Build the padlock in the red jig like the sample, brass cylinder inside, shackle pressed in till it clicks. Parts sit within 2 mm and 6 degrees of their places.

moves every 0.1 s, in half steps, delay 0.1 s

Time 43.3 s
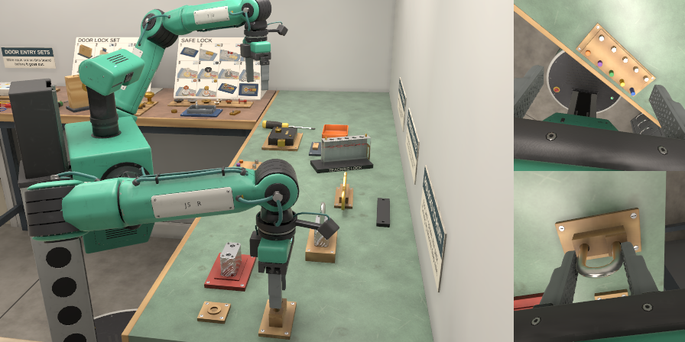C522 R508643447500600501482501402045e416598452 L501590638500600500536500407110e423552688

R497476501500500500490
R497464501
R497456503
R492444512
R484436524
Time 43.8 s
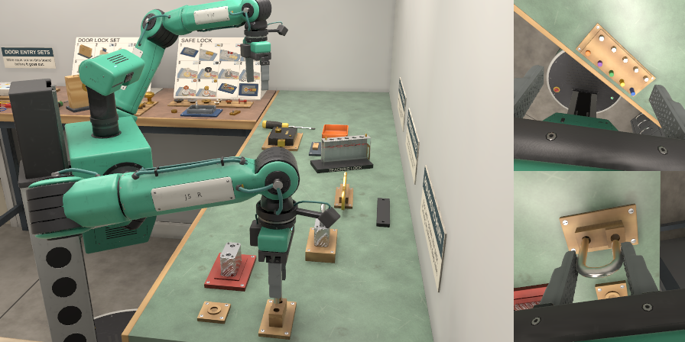C522 R508637448500600501481501402045e417596452 L501590638500600500536500407110e423552688

R472438548498500499500e483472513
R461452569e472472516
R455470580e466480514
R453484586
R451498587500500500500
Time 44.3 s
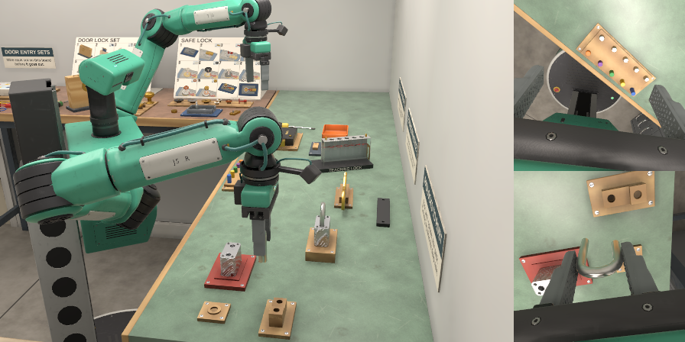C522 R501623462500600500481500402045e411590456 L500590639500600500536500407110e423552688

R450506589
R455512582
R463514570
R473512550
R482508530
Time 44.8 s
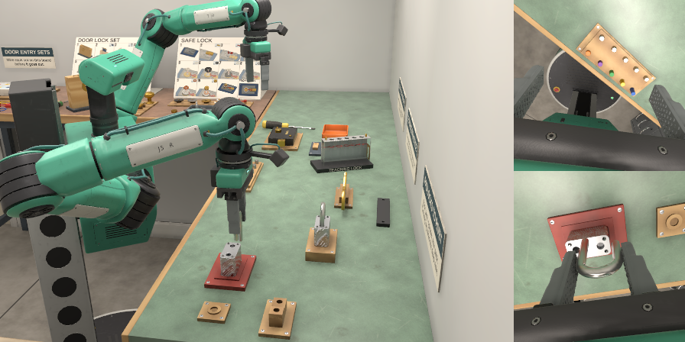C522 R490625484500600500481500402045e402588459 L500590639500600500536500407110e424552688

R491504514
hold
R497498501
hold
hold
R493502502
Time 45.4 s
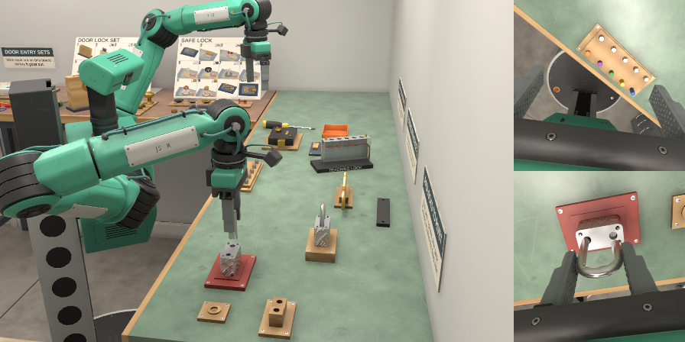C522 R488627487500600500481500402045e401589459 L501590638500600500536500407110e424552688

R489508503502502501500
R489510503
R491510501502500501500
R496510501
R497510501
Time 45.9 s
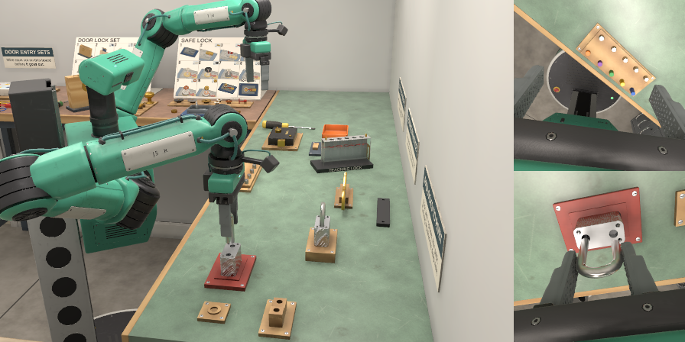C522 R486630488500600502481502402045e399590458 L501590638500600500536500407110e424552688

R497510501
R497512501
R497516501
R497518501
R497520501
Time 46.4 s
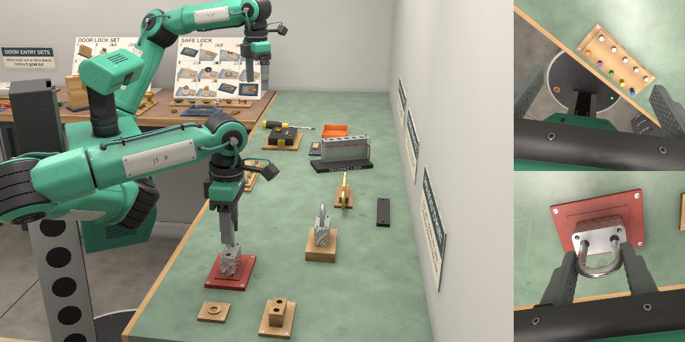C522 R486634488499600502481502402045e399591458 L501590638500600500536500407110e424552688

R497520501
R497518501501500498500
R497514501
R497510501
R497510501
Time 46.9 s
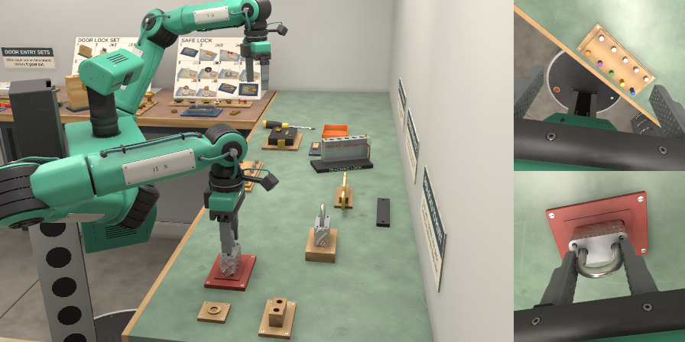C522 R486639488500600502481502402045e398593457 L500589639500600500536500407110e424552688

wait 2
R499506502
R497502501
R497496501
R497490501
R497488501
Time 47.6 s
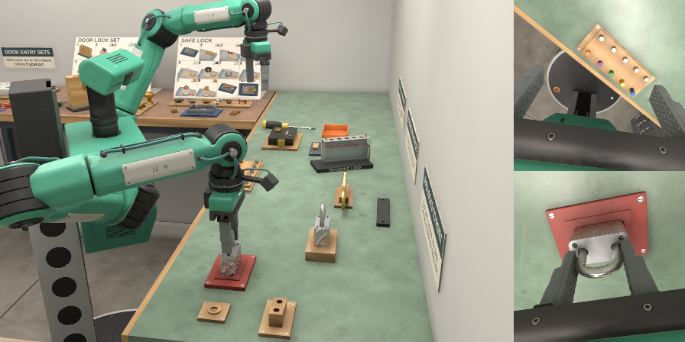C522 R486639488500600502481502402045e398593457 L501590638500600500536500407110e424552688

hold
hold
hold
R497500501
R497504501
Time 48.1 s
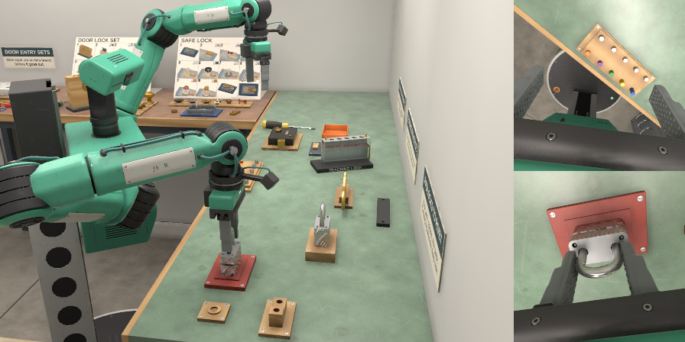C522 R486638488500600502481502402045e398593457 L501589638500600500536500407110e423552688

R497504501
R497500501500500500535
hold
hold
hold
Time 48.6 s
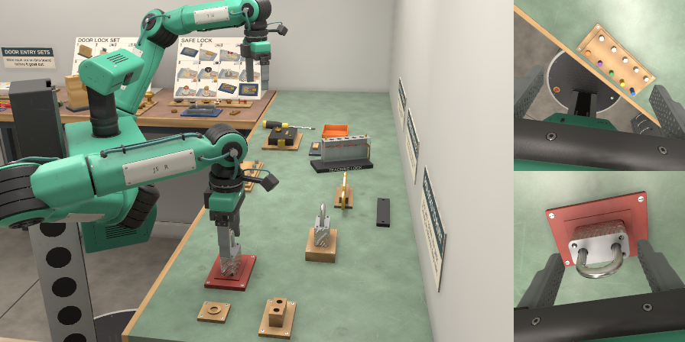C522 R486639488500600502481502402080e398593457 L501590638500600500536500407110e423552688

R497496501
R497484501
R497470501
R497452501
R497436501
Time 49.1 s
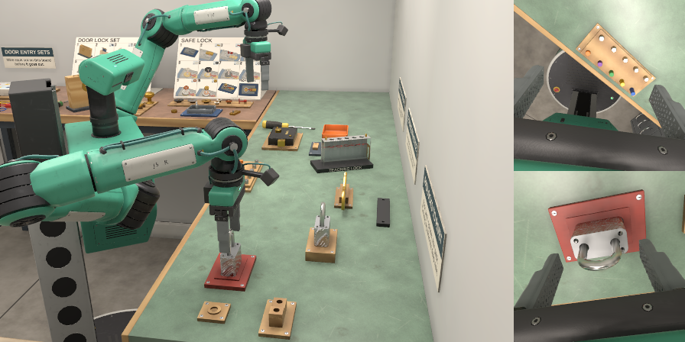C522 R486635488500600502481502402080e398592457 L501590638500600500536500407110e424552688

R501422503
R510414503498500499500
R529420507e541454517
R548432513
R566460517498500499500
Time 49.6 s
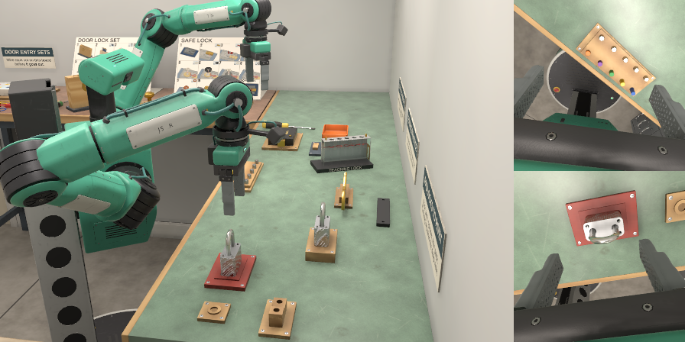C522 R491614489500600501481501402080e403584461 L500589638500600500536500407110e424552688

R570486516
R556500514
R535504509
R513502506
hold
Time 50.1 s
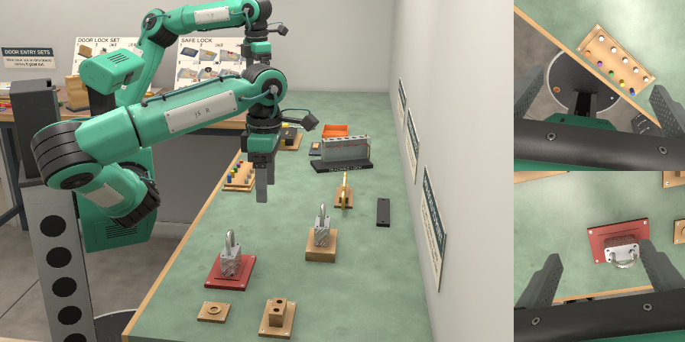C522 R505611492500600500481500402080e419577463 L501590638500600500536500407110e423552688

R497498501
hold
hold
hold
hold
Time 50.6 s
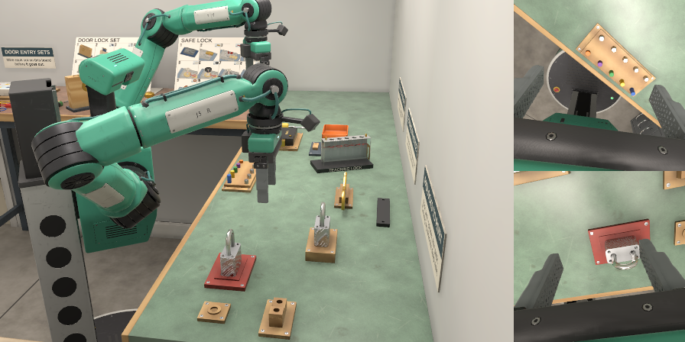C522 R505611492500600500481500402080e419577463 L501590638500600500536500407110e423552688

hold
hold
hold
hold
hold
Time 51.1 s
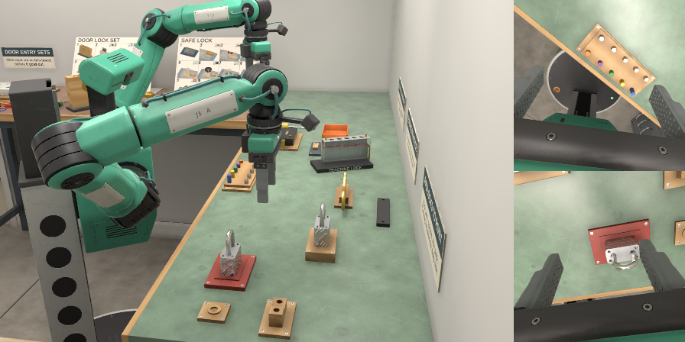C522 R505611492500600500481500402080e419577463 L501590638500600500536500407110e423552688

done
